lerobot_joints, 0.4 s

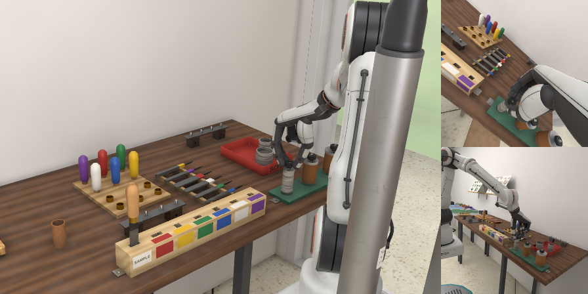R joints 53 7 115 30 57 -104, 464 -319 913, 0 0 -100, 99 15 1, 19, tips 21 47 177, 34 87 179, 9 88 178, -14 57 90, -30 56 82. Torso joints 419. Base. Camera -352 689 1512, 68 -62 -40, -66 -75 4
{"j1.pos": 52.7, "j2.pos": 7.1, "j3.pos": 114.5, "j4.pos": 30.3, "j5.pos": 56.5, "j6.pos": -104.2, "grip.pos": 14, "thumb_x.pos": 20.7, "thumb_y.pos": 47.0, "thumb_z.pos": 176.7, "index_x.pos": 34.1, "index_y.pos": 86.8, "index_z.pos": 178.5, "middle_x.pos": 9.2, "middle_y.pos": 87.8, "middle_z.pos": 177.8, "ring_x.pos": -13.8, "ring_y.pos": 57.0, "ring_z.pos": 90.2, "little_x.pos": -29.9, "little_y.pos": 55.6, "little_z.pos": 81.6, "t1.pos": 418.9, "forward.pos": 0.0, "left.pos": 0.0, "turn_left.pos": 0.0}

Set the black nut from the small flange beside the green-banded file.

{"j1.pos": 52.5, "j2.pos": 5.8, "j3.pos": 112.8, "j4.pos": 27.8, "j5.pos": 58.8, "j6.pos": -101.9, "grip.pos": 3, "thumb_x.pos": 22.9, "thumb_y.pos": 61.1, "thumb_z.pos": 172.8, "index_x.pos": 32.2, "index_y.pos": 78.8, "index_z.pos": 176.5, "middle_x.pos": 9.1, "middle_y.pos": 82.5, "middle_z.pos": 176.1, "ring_x.pos": -13.7, "ring_y.pos": 58.0, "ring_z.pos": 83.7, "little_x.pos": -29.2, "little_y.pos": 57.2, "little_z.pos": 76.3, "t1.pos": 418.9, "forward.pos": -0.1, "left.pos": 0.0, "turn_left.pos": 0.0}
